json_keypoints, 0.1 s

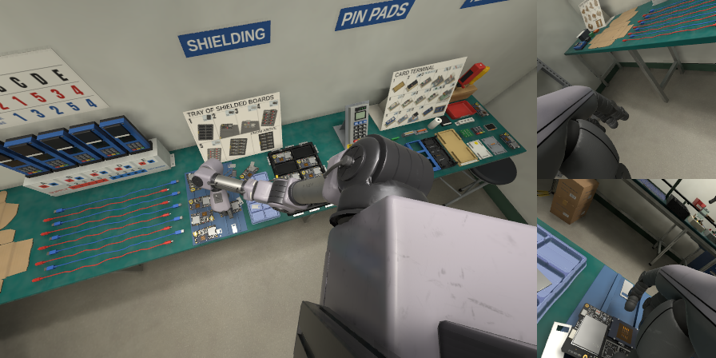R 412 -250 31, -1 1 -100, -45 90 1, 30, tips 16 15 109, 24 77 110, 5 44 74, -11 40 66, -27 38 59. L 299 360 194, 0 0 -100, -100 0 0, 96, tips 15 12 123, 26 -105 124, 5 -106 125, -16 -106 122, -40 -102 103. Base. Head -76 66. Camera 174 -58 900, 10 -40 -91, -97 -24 0
{"right": {"points": [413.1, -251.0, 151.1, 423.6, -272.7, 30.9, 401.3, -227.8, 31.3], "thumb": [15.6, 15.4, 108.7], "index": [23.7, 77.1, 109.8], "middle": [5.0, 43.9, 74.0], "ring": [-11.3, 40.2, 66.1], "little": [-27.1, 37.8, 59.3]}, "left": {"points": [299.3, 359.6, 313.8, 241.3, 359.5, 193.9, 357.3, 359.6, 193.8], "thumb": [15.0, 12.0, 123.1], "index": [25.9, -105.5, 124.4], "middle": [5.0, -106.2, 125.3], "ring": [-16.1, -106.3, 121.7], "little": [-39.7, -102.0, 103.2]}, "base": [0.0, 0.0, 0.000], "head": [-1.326, 1.148]}

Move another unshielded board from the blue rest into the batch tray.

{"right": {"points": [411.8, -249.5, 136.1, 423.9, -273.0, 16.4, 401.5, -228.0, 15.9], "thumb": [15.5, 15.5, 108.7], "index": [23.8, 77.0, 109.8], "middle": [5.0, 43.9, 73.6], "ring": [-11.4, 40.5, 66.3], "little": [-27.4, 37.6, 58.9]}, "base": [0.0, 0.1, 0.000], "head": [-1.325, 1.148]}
